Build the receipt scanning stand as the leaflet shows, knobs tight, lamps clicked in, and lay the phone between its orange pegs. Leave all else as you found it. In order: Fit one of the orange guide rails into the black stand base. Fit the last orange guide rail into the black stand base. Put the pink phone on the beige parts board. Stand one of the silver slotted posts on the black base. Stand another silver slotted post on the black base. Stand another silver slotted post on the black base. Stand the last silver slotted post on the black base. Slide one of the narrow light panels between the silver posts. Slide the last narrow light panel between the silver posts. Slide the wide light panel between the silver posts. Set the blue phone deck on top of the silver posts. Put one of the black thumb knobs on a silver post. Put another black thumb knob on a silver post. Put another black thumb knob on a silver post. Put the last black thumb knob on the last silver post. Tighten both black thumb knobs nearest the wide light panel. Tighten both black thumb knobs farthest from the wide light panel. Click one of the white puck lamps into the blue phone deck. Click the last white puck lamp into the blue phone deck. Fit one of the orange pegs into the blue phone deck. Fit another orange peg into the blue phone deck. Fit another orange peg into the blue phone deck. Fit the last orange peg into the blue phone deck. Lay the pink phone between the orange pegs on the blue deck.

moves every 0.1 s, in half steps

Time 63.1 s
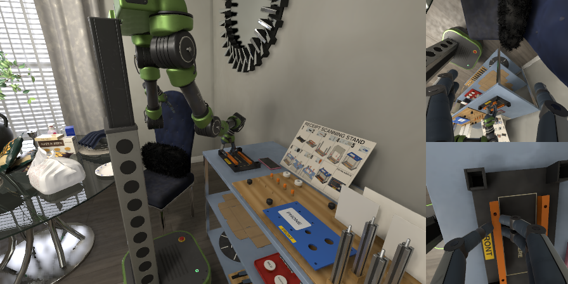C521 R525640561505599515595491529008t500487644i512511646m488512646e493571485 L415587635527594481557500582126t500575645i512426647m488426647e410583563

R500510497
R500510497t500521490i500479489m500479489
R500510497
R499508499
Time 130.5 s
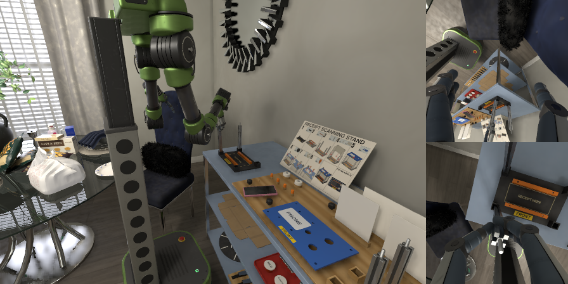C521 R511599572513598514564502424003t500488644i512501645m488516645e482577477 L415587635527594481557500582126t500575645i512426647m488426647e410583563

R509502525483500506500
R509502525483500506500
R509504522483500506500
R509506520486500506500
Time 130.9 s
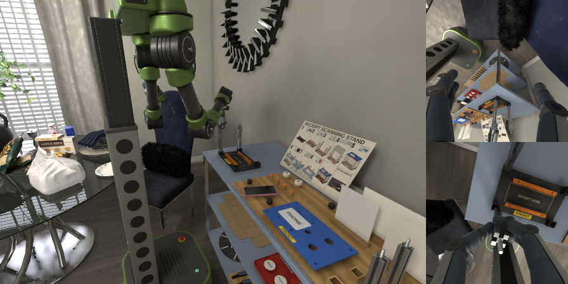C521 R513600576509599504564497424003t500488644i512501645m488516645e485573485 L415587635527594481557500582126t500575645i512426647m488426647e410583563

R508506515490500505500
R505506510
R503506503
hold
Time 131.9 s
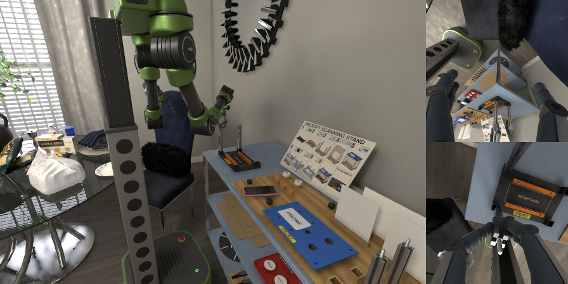C521 R514599578508600501564496424003t500488644i512501645m488516645e487570489 L415587635527594481557500582126t500575645i512426647m488426647e410583563

hold
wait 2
R500498497
hold
hold
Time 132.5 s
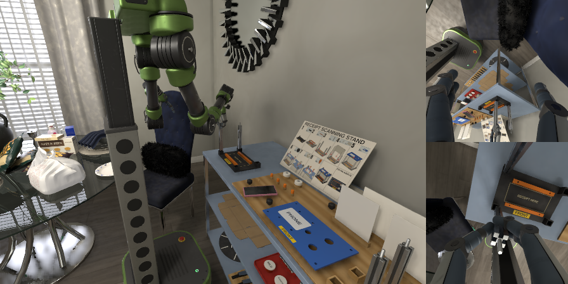C521 R514598578508600501564496424003t500488644i512501645m488516645e487570490 L415587635527594481557500582126t500575645i512426647m488426647e410583563

hold
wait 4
R497498492507500498500
R494498486513500495500
R491498480517500494500
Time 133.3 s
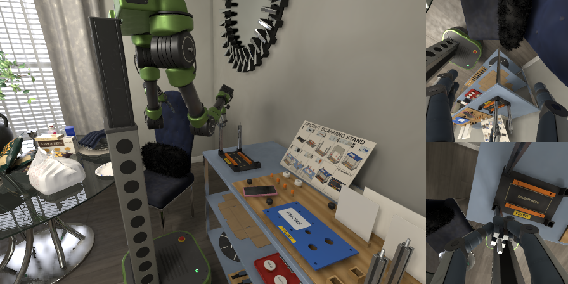C521 R514597578508600503564497424003t500488644i512501645m488516645e487571488 L415587635527594481557500582126t500575645i512426647m488426647e410583563

R489498476520500494500
R489496476520500494500
R489496476521500492500
R489498479521500492500
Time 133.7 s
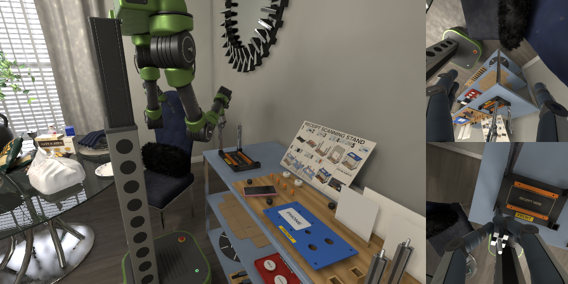C521 R512597574513598515565503424003t500488644i512501645m488516645e484576481 L415587635527594481557500582126t500575645i512426647m488426647e410583563

R489498479520500494500
R492498485515500495500
hold
hold
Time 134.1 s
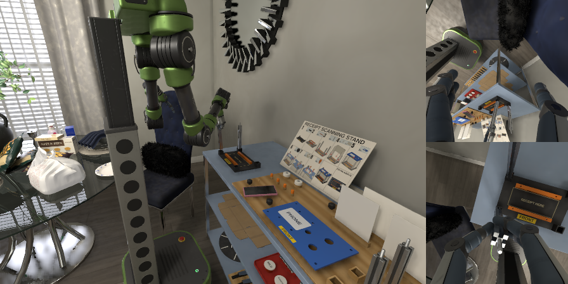C521 R511597573515596522565507424003t500488644i512501645m488516645e481579475 L415587635527594481557500582126t500575645i512426647m488426647e410583563

hold
hold
R498498496
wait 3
R500500497
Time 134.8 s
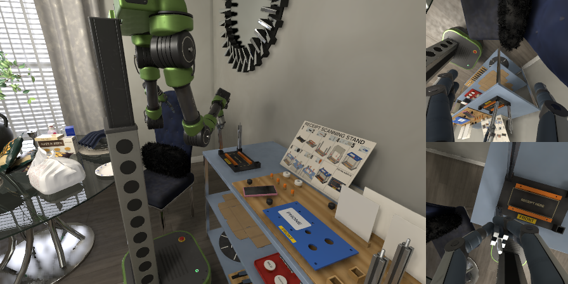C521 R511597572515596523565508424003t500488644i512501645m488516645e481579474 L415587635527594481557500582126t500575645i512426647m488426647e410583563

R501502499
R501504499
R501506499
R500508497
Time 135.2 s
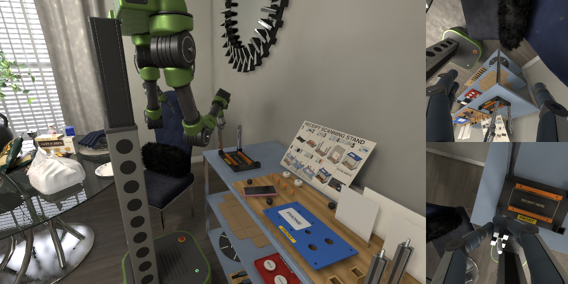C521 R511598573515596522565508424003t500488644i512501645m488516645e481579474 L415587635527594481557500582126t500575645i512426647m488426647e410583563

hold
R496504496
R491500495
R489500495
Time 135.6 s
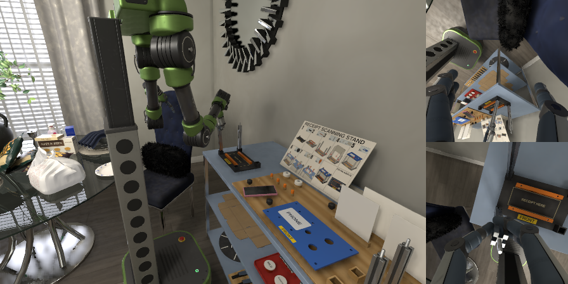C521 R511599572515596522565508424003t500488644i512501645m488516645e481579474 L415587635527594481557500582126t500575645i512426647m488426647e410583563

R487498493
R490498490
R495498487
R501498484
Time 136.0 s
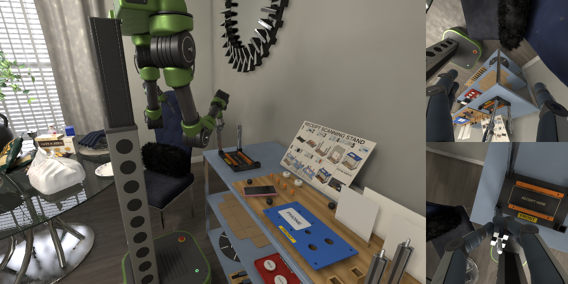C521 R510599571515596523565508424003t500488644i512501645m488516645e480580472 L415587635527594481557500582126t500575645i512426647m488426647e410583563

R502500486
R506500497494500503500
R509500508487500505500
R513500521483500506500
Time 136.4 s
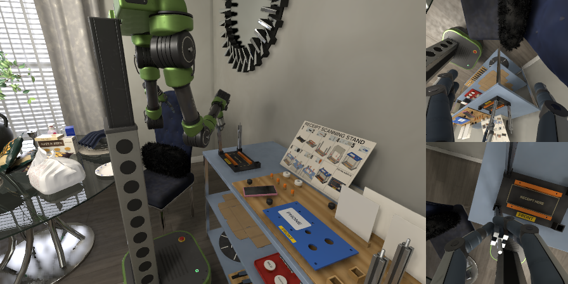C521 R511599571514597519565506424003t500488644i512501645m488516645e480579473 L415587635527594481557500582126t500575645i512426647m488426647e410583563

R514500526480500509500
R512502528480500509500
R512504525483498509500
R511506521486498506500
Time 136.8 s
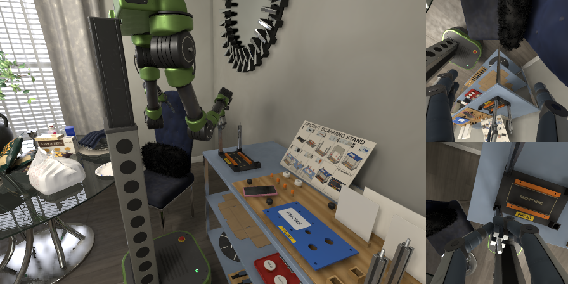C521 R513600576509599510565501424003t500488644i512501645m488516645e485575482 L415587635527594481557500582126t500575645i512426647m488426647e410583563

R509508517489500506500
hold
R503506503
hold
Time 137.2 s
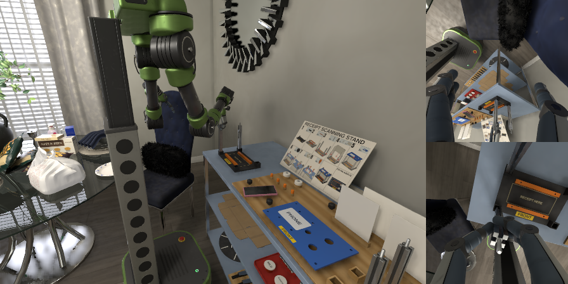C521 R513600578507600506565500424003t500488644i512501645m488516645e487572487 L415587635527594481557500582126t500575645i512426647m488426647e410583563

hold
R500506497
hold
R500504497
R500492497
R498482496
R498480496
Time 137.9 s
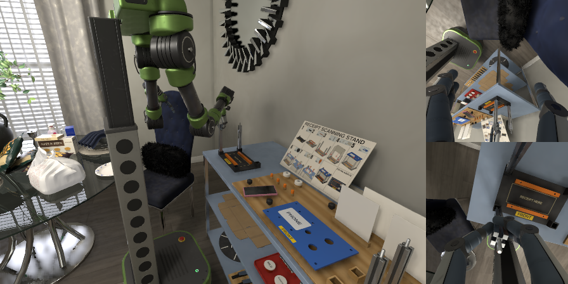C521 R514599578507600505565500424003t500488644i512501645m488516645e487572487 L415587635527594481557500582126t500575645i512426647m488426647e410583563

hold
hold
hold
hold
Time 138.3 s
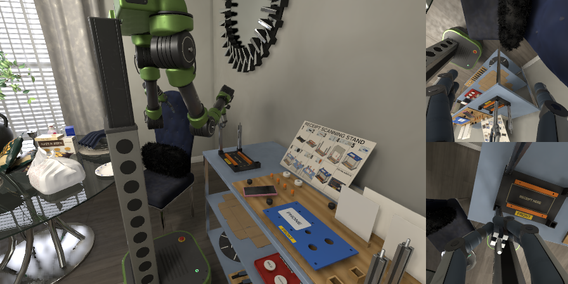C521 R514598578507600505565500424003t500488644i512501645m488516645e487572487 L415587635527594481557500582126t500575645i512426647m488426647e410583563

hold
hold
hold
R500498497
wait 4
R491494483512500493500
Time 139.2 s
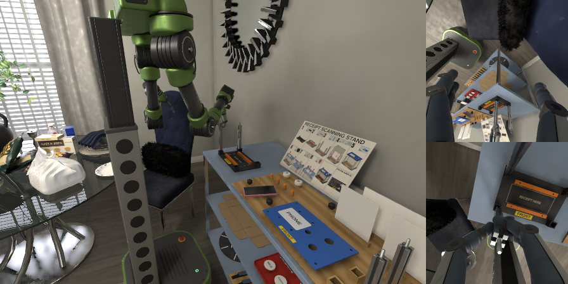C521 R514598578507600506565500424003t500488644i512501645m488516645e487571487 L415587635527594481557500582126t500575645i512426647m488426647e410583563

R483490471525500485500
R479490464531500482500
R479492464528498485500
R486496474520498491500
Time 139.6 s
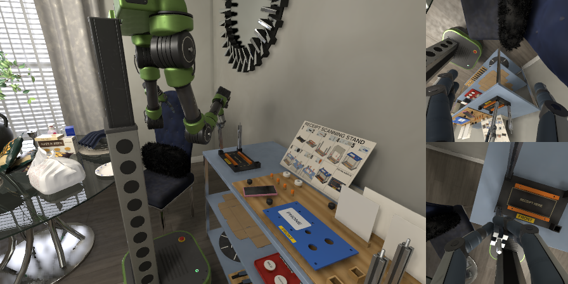C521 R511596573515597520565505424003t500488644i512501645m488516645e482577478 L415587635527594481557500582126t500575645i512426647m488426647e410583563

hold
R497500494504500498500
hold
hold
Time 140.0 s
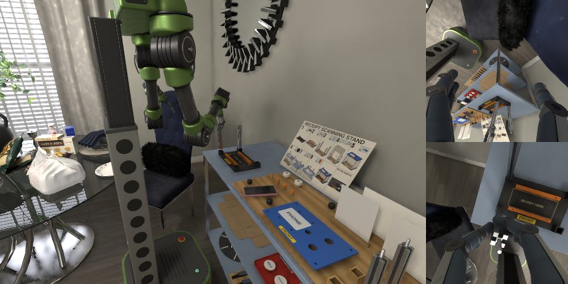C521 R511596573516596523565507425003t500488644i512501645m488516645e481579474 L415587635527594481557500582126t500575645i512426647m488426647e410583563

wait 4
R500498497
hold
hold
hold
R500502500
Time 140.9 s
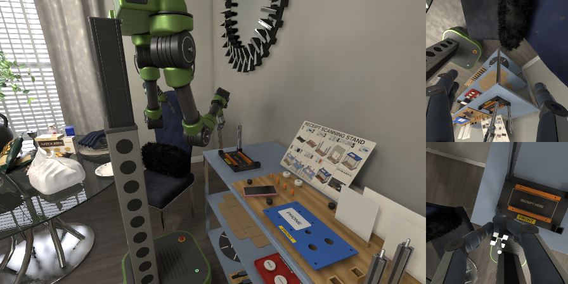C521 R511596573516596523565507425003t500488644i512501645m488516645e481579474 L415587635527594481557500582126t500575645i512426647m488426647e410583563

R501508501
R501510501
R501512501
R500510500
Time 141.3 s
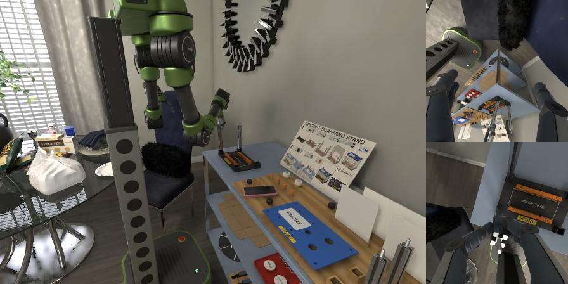C521 R511598573516596523565507425003t500488644i512501645m488516645e481579474 L415587635527594481557500582126t500575645i512426647m488426647e410583563

R499508499
R496504496
R491500495
R487498493
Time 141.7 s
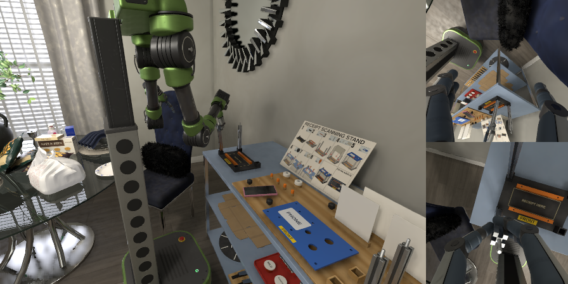C521 R511599573516596523565507425003t500488644i512501645m488516645e480579474 L415587635527594481557500582126t500575645i512426647m488426647e410583563

R487498493
R490498490
R495498487
R501498484
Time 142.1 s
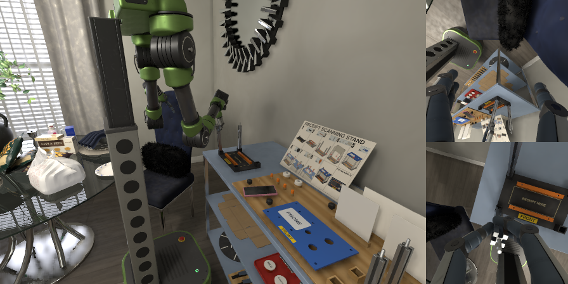C521 R509599572516596523565507425003t500488644i512501645m488516645e480579473 L415587635527594481557500582126t500575645i512426647m488426647e410583563

R502500486
R507500496494500503500
R509500508489500506500
R515500519485500508500
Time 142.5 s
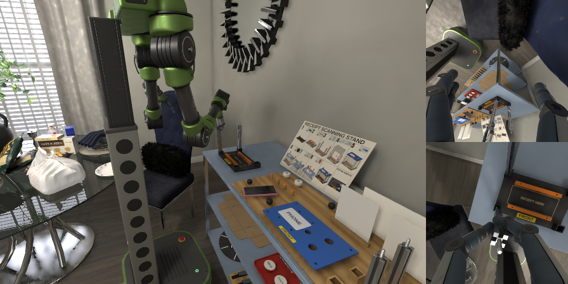C521 R510599572514597520565506424003t500488644i512501645m488516645e480579473 L415587635527594481557500582126t500575645i512426647m488426647e410583563

R515502525483500509500
R516504526482500510500
R513506524483500509500
R512506519486500509500
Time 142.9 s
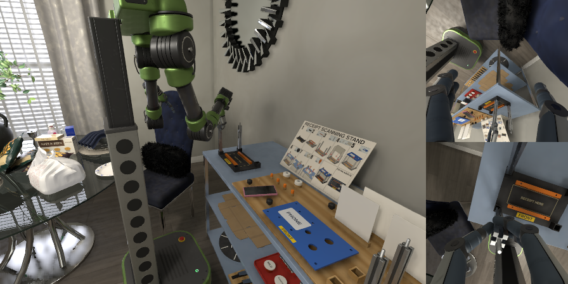C521 R513600576510599511565502424003t500488644i512501645m488516645e484575482 L415587635527594481557500582126t500575645i512426647m488426647e410583563

R510508515489500506500
hold
hold
hold
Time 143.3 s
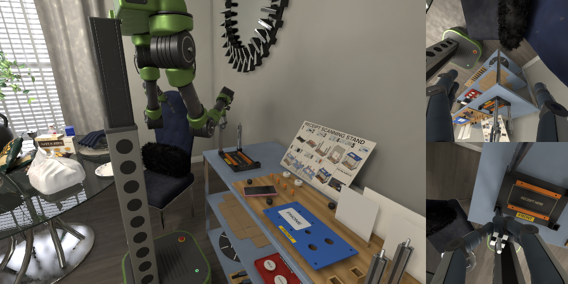C521 R514600578507599507565501424003t500488644i512501645m488515645e487572486 L415587635527594481557500582126t500575645i512426647m488426647e410583563

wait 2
R501496496
R500486497
R500478497
R500474497500500500500
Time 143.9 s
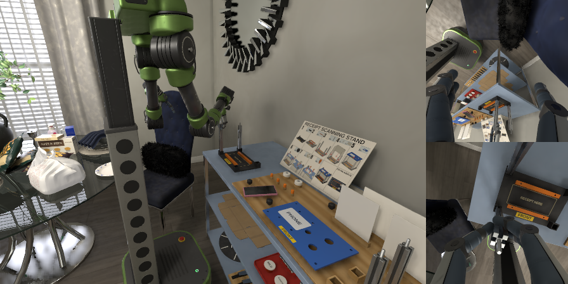C521 R514599578507600507565500424003t500488644i512501645m488515645e487572487 L415587635527594481557500582126t500575645i512426647m488426647e410583563

R498478496
hold
hold
hold
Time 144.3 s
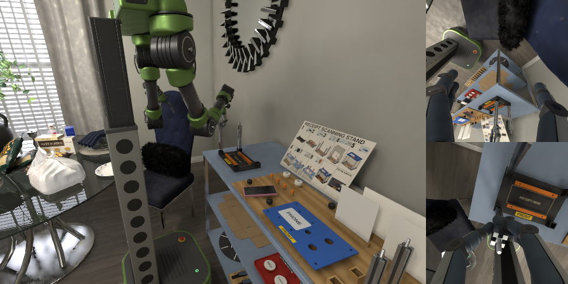C521 R514596578507600507565500424003t500488644i512501645m488515645e487571487 L415587635527594481557500582126t500575645i512426647m488426647e410583563

hold
hold
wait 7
R496500493506500497500
R494500486510500495500
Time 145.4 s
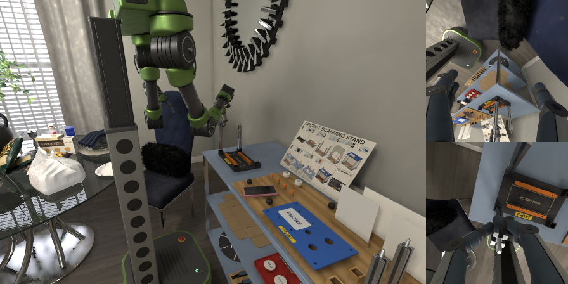C521 R514596578507600507565500424003t500488644i512501645m488515645e487572487 L415587635527594481557500582126t500575645i512426647m488426647e410583563

R491500480514500494500
R489500479517500494500
R489500479518500492500
R488502478517500491500
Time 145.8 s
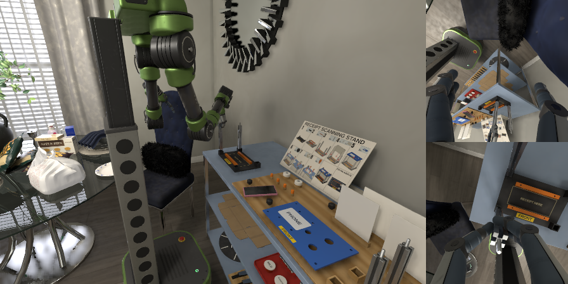C521 R513597575511598515565504424003t500488644i512501645m488515645e484575481 L415587635527594481557500582126t500575645i512426647m488426647e410583563

R488502478517500491500
R489502479515500492500
R494500483511500494500
hold
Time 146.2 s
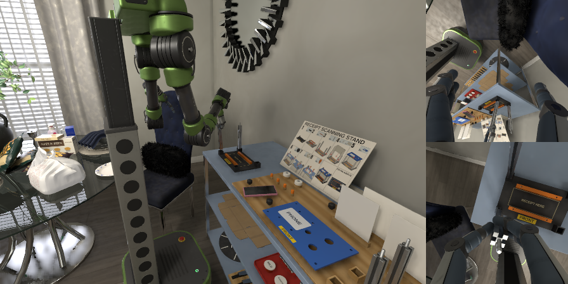C521 R511597573515596523565508425003t500488644i512501645m488515645e481579474 L415587635527594481557500582126t500575645i512426647m488426647e410583563

hold
hold
hold
R497498497
hold
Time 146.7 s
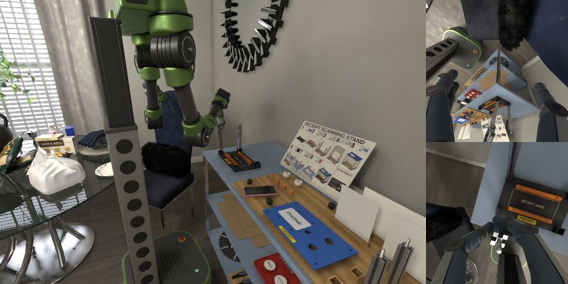C521 R511597573516596524565508425003t500488644i512501645m488515645e481579474 L415587635527594481557500582126t500575645i512426647m488426647e410583563

hold
hold
hold
R499500499
R499502499
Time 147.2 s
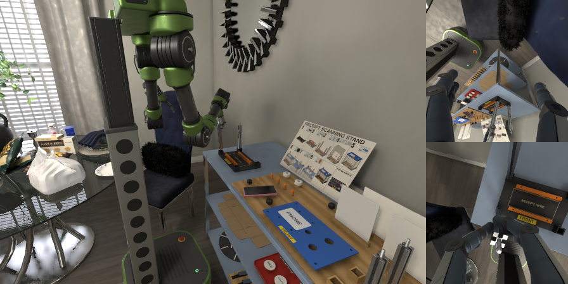C521 R511597573516596524565508425003t500488644i512501645m488515645e481579474 L415587635527594481557500582126t500575645i512426647m488426647e410583563

R499504499
R499506499
R499508499
R499508499t500520490i500498499m500473486
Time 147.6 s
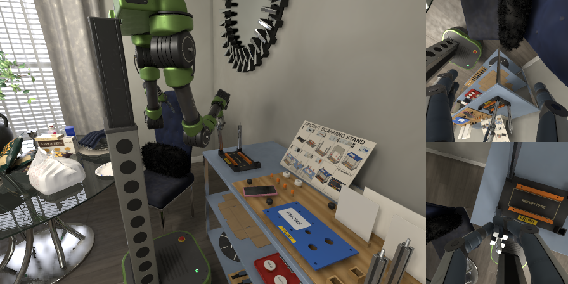C521 R511599573516596524565508425003t500488644i512501645m488515645e480579473 L415587635527594481557500582126t500575645i512426647m488426647e410583563

R496504496
R491500495
R487498493
R487498493
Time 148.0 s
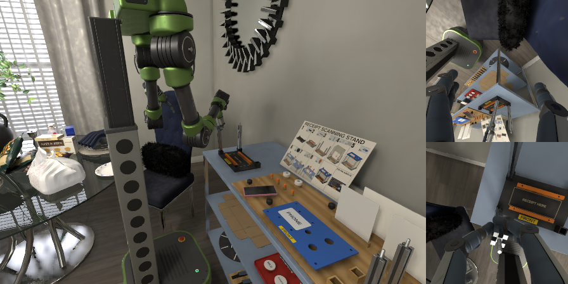C521 R510599572516596524565508425003t500488644i512501645m488516645e480579473 L415587635527594481557500582126t500575645i512426647m488426647e410583563

R490498490
R495498487
R501500484
R504500484
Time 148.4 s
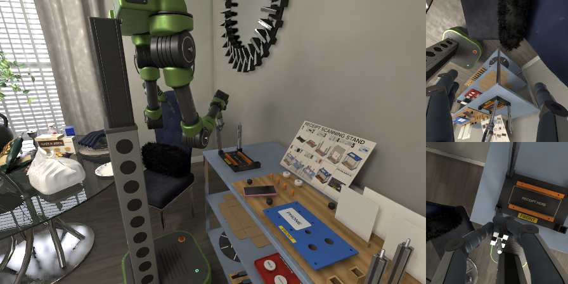C521 R509599571516596524565508425003t500488644i512501645m488516645e479580472 L415587635527594481557500582126t500575645i512426647m488426647e410583563

R507500496496500504500
R510500510489500506500
R513500521483500509500
R514500526480500509500
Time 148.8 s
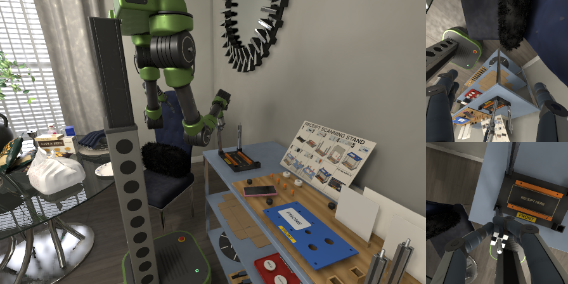C521 R511599572513597518565506424003t500488644i512501645m488516645e481579475 L415587635527594481557500582126t500575645i512426647m488426647e410583563

R514502526482500510500
R513504524483500509500
R513506521486500506500
R510506515489500506500
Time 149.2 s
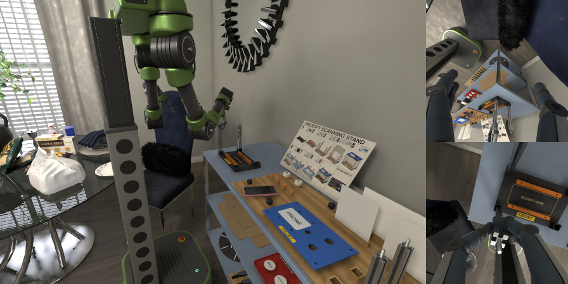C521 R513600577508599510565502424003t500488644i512501645m488516645e485574483 L415587635527594481557500582126t500575645i512426647m488426647e410583563

R507506510
hold
hold
R500506497
hold
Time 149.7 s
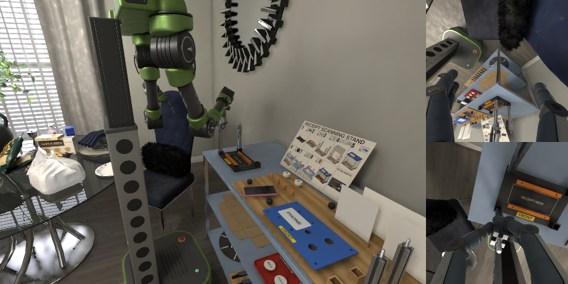C521 R513600578507600507565501424003t500488644i512501645m488516645e487572486 L415587635527594481557500582126t500575645i512426647m488426647e410583563

hold
R498496496
R498486496
R498478496
R500474497
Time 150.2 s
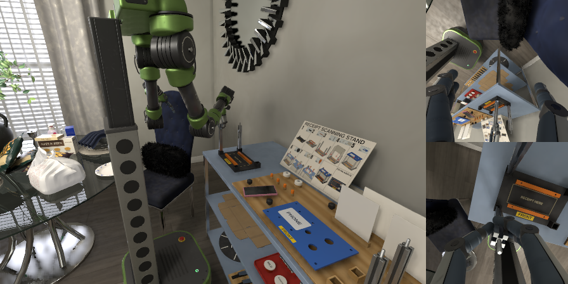C521 R514598578507600507565501424003t500488644i512501645m488516645e487572486 L415587635527594481557500582126t500575645i512426647m488426647e410583563

hold
hold
hold
R499496499
R499496499
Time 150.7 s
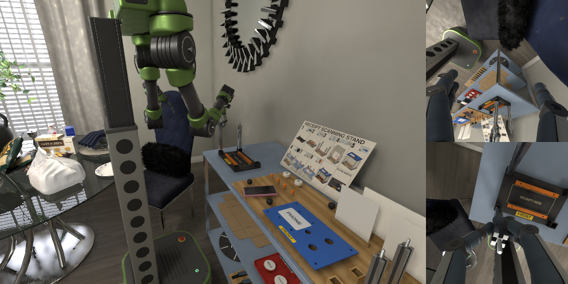C521 R514597578507599507565501424003t500488644i512501645m488516645e487572487 L415587635527594481557500582126t500575645i512426647m488426647e410583563

hold
hold
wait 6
R491496483512500493500
R485496469525500485500
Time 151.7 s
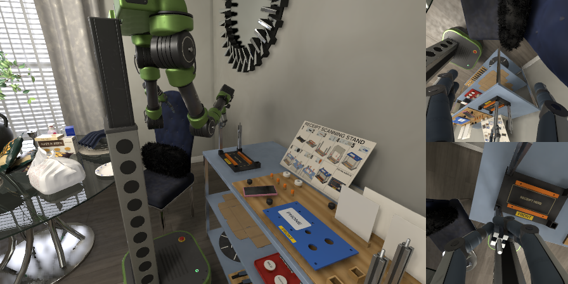C521 R513596578507599508565502424003t500488644i512501645m488516645e487572486 L415587635527594481557500582126t500575645i512426647m488426647e410583563

R479498461531500482500
R480500462528500485500
R486500474518500490500
hold
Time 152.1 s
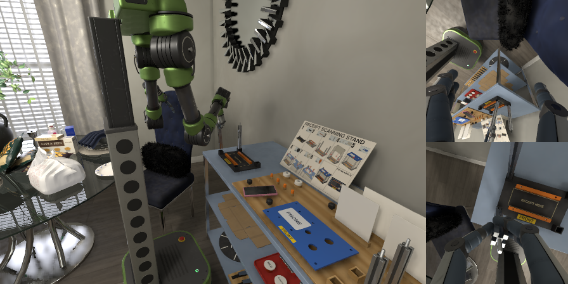C521 R511596573515596523565507425003t500488644i512501645m488516645e481579475 L415587635527594481557500582126t500575645i512426647m488426647e410583563

hold
hold
hold
hold
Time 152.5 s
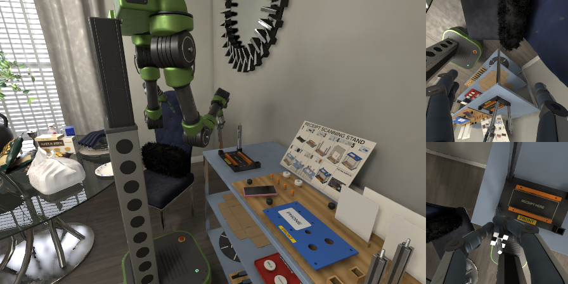C521 R511596573516596524565508425003t500488644i512501645m488516645e480579474 L415587635527594481557500582126t500575645i512426647m488426647e410583563

hold
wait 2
R499498499
hold
hold
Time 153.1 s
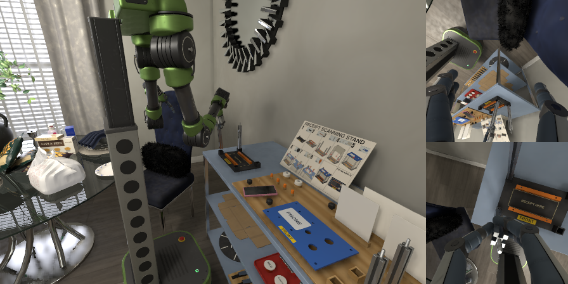C521 R511596573516596524565508425003t500488644i512501645m488516645e480579474 L415587635527594481557500582126t500575645i512426647m488426647e410583563

hold
R500506497
R501512499
R503516497
R500514497
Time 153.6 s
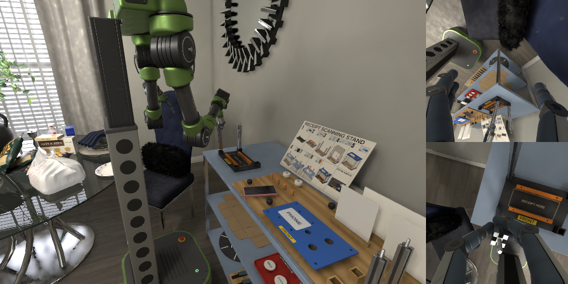C521 R511598573516596524565508425003t500488644i512501645m488516645e480579473 L415587635527594481557500582126t500575645i512426647m488426647e410583563

R500512497
R497508497
R496504496
R491500495
